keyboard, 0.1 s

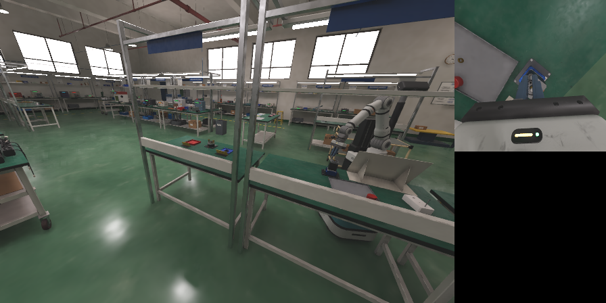R 954 489 1235, -22 97 -6, -23 0 97, 8. Base. Camera 1492, 1 37 93, 100 -3 0

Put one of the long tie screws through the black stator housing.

> f12 x8
